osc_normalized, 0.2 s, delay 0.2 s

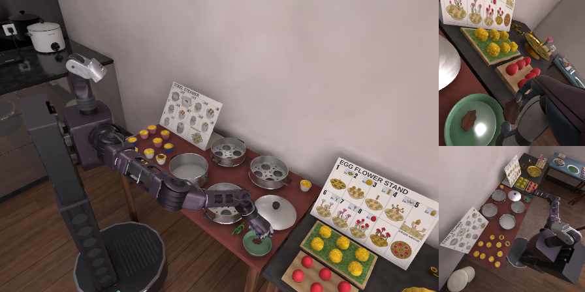R 462 -593 106, 0 -1 -100, 50 -87 1, 24, tips 14 14 91, 13 64 92, 5 37 57, -8 34 51, -18 34 47. Base. Camera -71 -1013 1044, 47 64 -61, 83 -56 4

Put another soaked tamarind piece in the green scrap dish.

[-0.014, 0.000, -0.129, 0.000, 0.000, 0.000, 0.48, -0.006, -0.002, 0.002, 0.007, -0.005, 0.001, 0.000, 0.000, 0.000, 0.000, 0.000, 0.000, 0.000, 0.000, 0.000, 0.000, 0.000, 0.000]
